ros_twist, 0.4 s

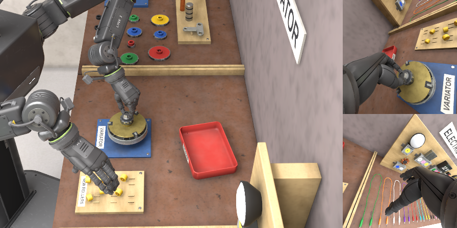R 560 -307 342, 0 0 -100, 100 0 0, 81, tips 13 -10 103, 18 89 104, 3 90 105, -11 90 102, -24 88 86. L 421 106 115, -2 1 -100, -96 28 2, 6, tips 12 -28 104, 13 -54 105, 6 -38 53, -8 -35 48, -18 -35 43. Base. Camera 979 -905 1235, -27 66 -70, 92 39 1

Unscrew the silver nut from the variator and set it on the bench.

right_twist: {linear: {x: 0.000, y: -0.002, z: 0.000}, angular: {x: 0.00, y: 0.00, z: 0.00}}
right_gripper: {position: 0.081}
right_thumb: {thumb_x: 0.000, thumb_y: 0.000, thumb_z: 0.000}
right_index: {index_x: 0.000, index_y: 0.000, index_z: 0.000}
right_middle: {middle_x: 0.000, middle_y: 0.000, middle_z: 0.000}
right_ring: {ring_x: 0.000, ring_y: 0.000, ring_z: 0.000}
right_little: {little_x: 0.000, little_y: 0.000, little_z: 0.000}
left_twist: {linear: {x: 0.000, y: 0.001, z: 0.000}, angular: {x: 0.01, y: -0.02, z: 2.06}}
left_gripper: {position: 0.000}
left_thumb: {thumb_x: 0.000, thumb_y: 0.000, thumb_z: 0.000}
left_index: {index_x: 0.000, index_y: 0.000, index_z: 0.000}
left_middle: {middle_x: 0.000, middle_y: 0.000, middle_z: 0.000}
left_ring: {ring_x: 0.000, ring_y: 0.000, ring_z: 0.000}
left_little: {little_x: 0.000, little_y: 0.000, little_z: 0.000}
cmd_vel: {linear: {x: 0.000, y: 0.000}, angular: {z: 0.000}}
